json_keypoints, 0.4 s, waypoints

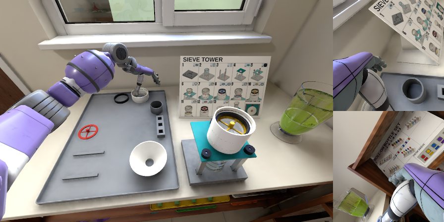R 264 -315 94, 98 21 0, 21 -98 0, 96, tips 15 -12 123, 21 106 124, 4 106 125, -13 107 122. L 636 339 134, 1 -5 -100, -94 35 -2, 96, tips 15 20 119, 21 -114 119, 4 -114 121, -12 -115 117. Base. Head 24 43. Camera 173 34 500, 66 30 -69, 41 -91 0
{"right": {"points": [146.4, -339.8, 94.2, 251.7, -258.0, 94.0, 275.9, -371.5, 94.0], "thumb": [14.9, -12.1, 123.1], "index": [21.1, 105.7, 124.2], "middle": [4.0, 106.4, 125.3], "ring": [-12.5, 106.7, 121.6]}, "left": {"points": [635.1, 344.7, 253.9, 581.6, 358.8, 132.7, 690.2, 318.2, 135.4], "thumb": [15.2, 20.4, 118.7], "index": [21.3, -114.0, 119.5], "middle": [3.7, -114.2, 120.9], "ring": [-12.2, -115.1, 116.9]}, "base": [0.0, 0.0, 0.000], "head": [0.420, 0.758]}

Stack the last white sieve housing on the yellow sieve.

{"right": {"points": [146.4, -339.7, 94.1, 251.7, -258.0, 93.9, 275.9, -371.4, 93.9], "thumb": [14.9, -12.0, 123.1], "index": [21.1, 105.6, 124.2], "middle": [3.9, 106.3, 125.3], "ring": [-12.6, 106.7, 121.6]}, "left": {"points": [690.6, 429.1, 194.9, 633.3, 438.8, 75.0, 747.6, 418.8, 74.9], "thumb": [15.3, 20.6, 119.0], "index": [21.3, -114.0, 119.4], "middle": [3.5, -114.8, 121.0], "ring": [-12.1, -115.2, 116.8]}}
